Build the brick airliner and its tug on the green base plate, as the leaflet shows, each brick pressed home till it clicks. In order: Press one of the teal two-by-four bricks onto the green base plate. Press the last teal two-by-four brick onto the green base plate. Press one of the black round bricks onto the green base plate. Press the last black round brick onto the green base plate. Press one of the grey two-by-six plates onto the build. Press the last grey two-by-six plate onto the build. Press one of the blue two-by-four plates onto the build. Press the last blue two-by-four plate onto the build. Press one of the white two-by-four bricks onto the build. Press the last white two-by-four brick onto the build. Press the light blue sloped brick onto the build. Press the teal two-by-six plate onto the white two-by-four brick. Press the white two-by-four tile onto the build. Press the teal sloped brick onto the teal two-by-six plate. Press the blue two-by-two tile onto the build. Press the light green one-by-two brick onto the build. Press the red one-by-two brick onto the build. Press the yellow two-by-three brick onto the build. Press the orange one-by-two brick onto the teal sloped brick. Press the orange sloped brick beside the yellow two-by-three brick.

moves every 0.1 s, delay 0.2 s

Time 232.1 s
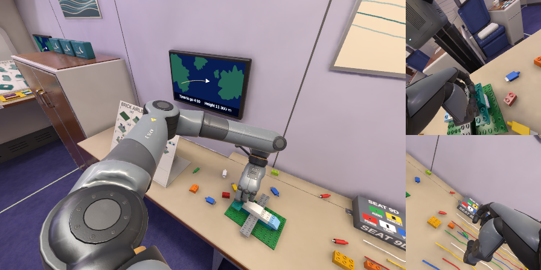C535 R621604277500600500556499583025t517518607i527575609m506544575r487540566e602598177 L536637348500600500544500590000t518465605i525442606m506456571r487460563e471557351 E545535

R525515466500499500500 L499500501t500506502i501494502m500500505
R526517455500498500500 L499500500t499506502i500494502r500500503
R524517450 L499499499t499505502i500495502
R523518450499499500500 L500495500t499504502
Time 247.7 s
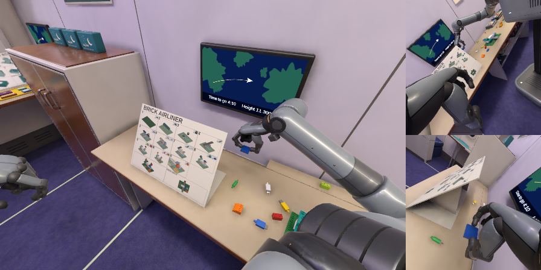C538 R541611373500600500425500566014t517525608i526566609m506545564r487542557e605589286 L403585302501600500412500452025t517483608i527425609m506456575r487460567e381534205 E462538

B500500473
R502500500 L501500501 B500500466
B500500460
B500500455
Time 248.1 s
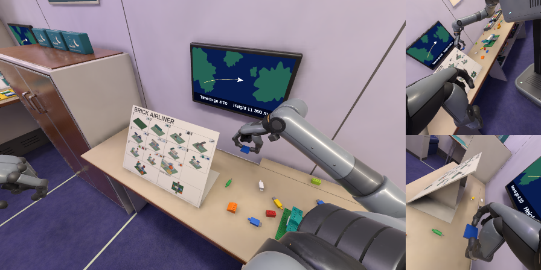C538 R541611373500600500425500566014t517525608i526566609m506545564r487542557e605589288 L403585302501600500412501452025t517483608i527425609m506456575r487460567e381534203 E462538

R500500500500501500500 L501500500 B500500449
B500500443
R501500499 B500500437
B500500433
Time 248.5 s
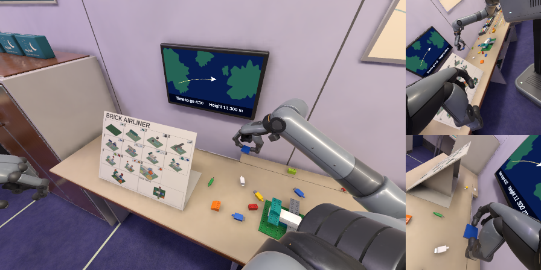C538 R541611373500600500425500566014t517525608i526566609m506545564r487542557e604589288 L403585302501600500412501452025t517483608i527425609m506456575r487460567e382534202 E462538

B500500429
B500500425
B500500421
B500500419
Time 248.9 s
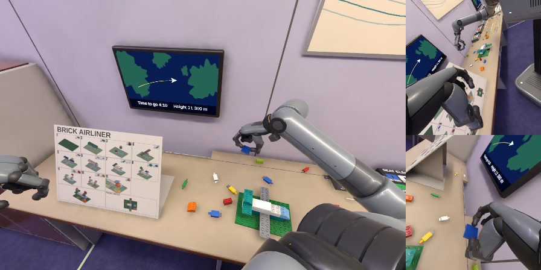C538 R541611373500600500425500566014t517525608i526566609m506545564r487542557e604589289 L403585302501600500412501452025t517483608i527425609m506456575r487460567e382534201 E462538

R501500500 L501499501 B500500417
B500500416
L500500500 B500500415
B500500415
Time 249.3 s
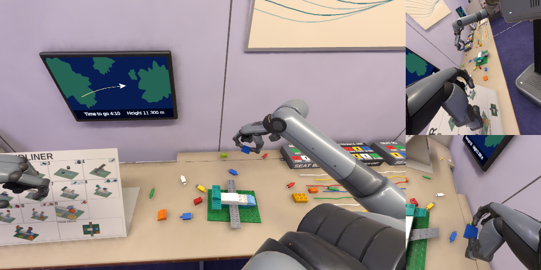C538 R541611373500600500425500566014t517525608i526566609m506545564r487542557e603589289 L404585302501600500412501452025t517483608i527425609m506456575r487460567e382534201 E462538

B500500416
B500500417
B500500420
B501500422
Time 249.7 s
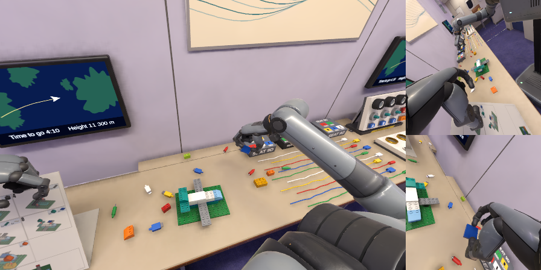C538 R541611373500600500425500566014t517525608i526566609m506545564r487542557e603589289 L403585302501600500412500452025t517483608i527425609m506456575r487460567e382534201 E462538

B501500426
B500500430
B499500434
B500500439
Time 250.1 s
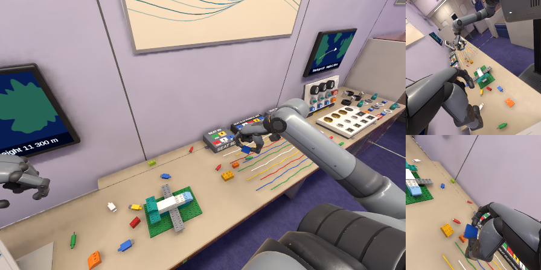C538 R541611373500600500425500566014t517525608i526566609m506545564r487542557e604589288 L403585302501600500412500452025t517483608i527425609m506456575r487460567e382534202 E462538

B500500445
R499500500 L499500499 B500500451
R498500500 B500500457
B500500464
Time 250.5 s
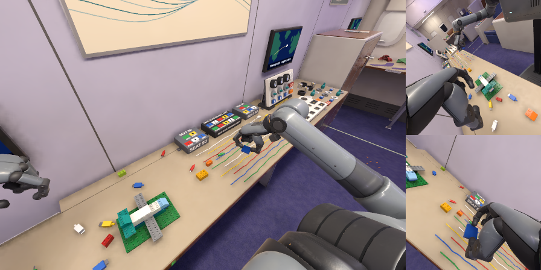C538 R541611373500600500425500566014t517525608i526566609m506545564r487542557e604589288 L403585302501600500412500452025t517483608i527425609m506456575r487460567e381534203 E462538

R499499500 B500500471
B500500478
B500500485
R499500500 L499500499 B500500492
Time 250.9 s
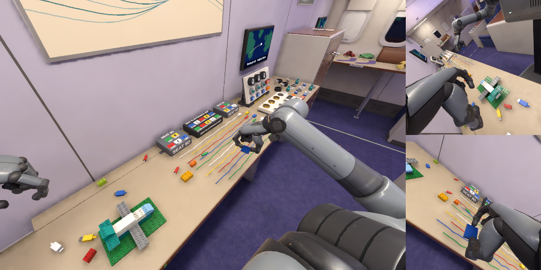C538 R541611373500600500425500566014t517525608i526566609m506545564r487542557e605589287 L403585302501600500412500452025t517483608i527425609m506456575r487460567e381534204 E462538

hold
hold
hold
hold
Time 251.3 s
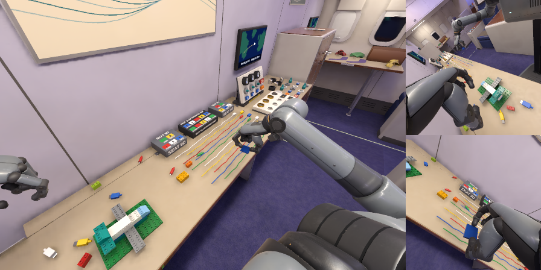C538 R541611373500600500425500566014t517525608i526566609m506545564r487542557e605589286 L403585302501600500412500452025t517483608i527425609m506456575r487460567e381534205 E462538

R491502495
R480504492500501500500
R466507498500502500500i499493498r500501499
R455510504499503501500
R446512506499503501500
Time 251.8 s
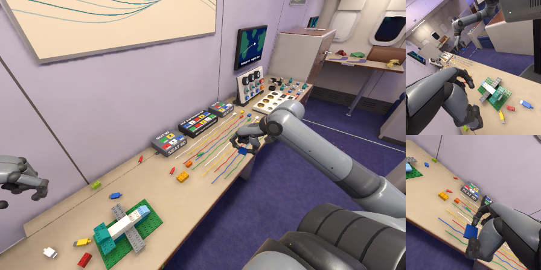C538 R537612372500600500425500567014t517525608i526566609m506545564r487542557e605589287 L403585302501600500412500452025t517483608i527425609m506456575r487460567e381534205 E462538

R441512503500504501500
R436511497500504501500
R433511491500505502500
R430511484500505502500e464514538 L500500500
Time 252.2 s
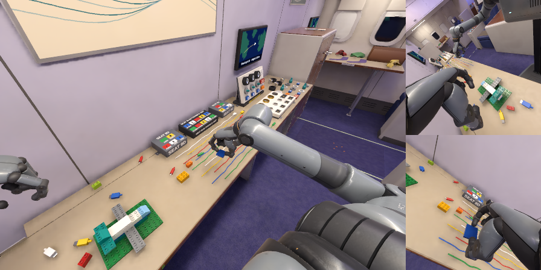C538 R514617373499600498429501570014t517525608i526566610m506545564r486543556e600587301 L403585302501600500412500452025t517483608i527425609m506456575r487460567e381534205 E462538

R428511477499505502500e456522534
R429511469499505502500e450527528
R433512462500505502500
R439511455500504502500
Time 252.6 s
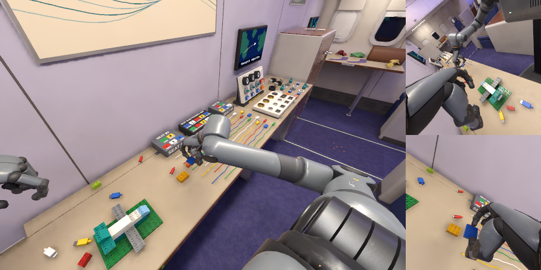C538 R484622366498600497434501575014t517525608i526566610m506545564r486543556e585592318 L403585302501600500412500452025t517483608i527425609m506456575r487460567e381534205 E462538

R445511451499504502500
R454512449499504501500
R462512449499503501500 L500500499
R471512452500503501500 L500500500
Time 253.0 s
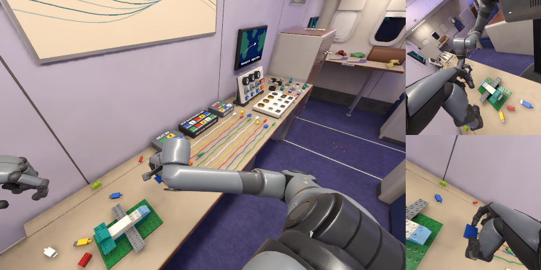C538 R457627347496600496440500580014t517525608i526566610m506545564r486543556e562605324 L403585302501600500412500452025t517483608i527425609m506456575r487460567e381534205 E462538

R479513458500502501500e476513491
R486514473e486508494 L501499500
R492514488e494505496
R497509496
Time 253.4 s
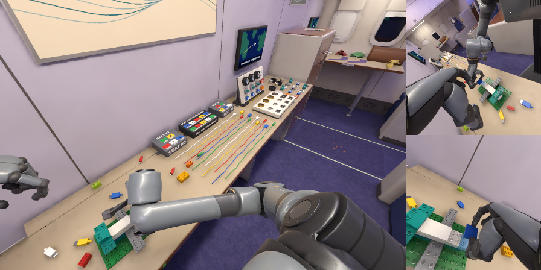C538 R444632327495600497443500582014t517525608i526566610m506545564r486543556e547612320 L403585302501600500412501452025t517483608i527425609m506456575r487460567e381534205 E462538

hold
R500500500
hold
R500501500
